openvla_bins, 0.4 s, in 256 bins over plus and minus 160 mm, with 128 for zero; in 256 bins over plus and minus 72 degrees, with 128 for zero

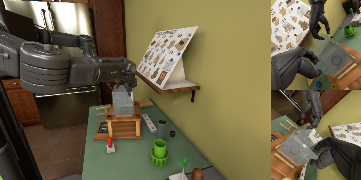R -30 16 709, 14 87 47, -1 -47 88, 21, tips 13 23 104, 20 56 105, 5 56 105, -9 34 51, -18 33 47. L -129 -16 797, 15 87 47, -99 14 5, 21, tips 13 -23 104, 20 -57 106, 6 -57 105, -9 -35 52, -18 -33 48. Base. Camera 549, -2 -93 -36

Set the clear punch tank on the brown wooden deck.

117 109 118 130 148 139 73 128 128 128 128 128 128 128 128 128 128 128 129 128 128 128 136 101 126 128 148 138 74 128 128 128 128 128 128 128 128 128 128 128 129 128 128 128 128 128 128
